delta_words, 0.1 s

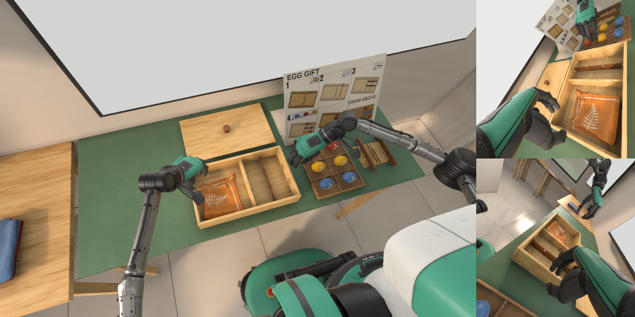R 231 801 398, -9 100 -3, -94 -9 -33, 22, tips 15 28 124, 24 65 125, 6 65 125, -10 40 66, -22 39 60. L -125 736 301, 0 100 0, -46 0 -89, 42, tips 15 -18 124, 24 -75 125, 7 -75 125, -10 -40 66, -21 -39 60. Base. Camera 909, 1 89 46, 100 -1 0

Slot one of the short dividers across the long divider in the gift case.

R right 51 down 1 away 17 tipaway 0 open 1t500500500r500500499l500500500 L right 0 open 1t500500500r500500500l500500500 B500500500
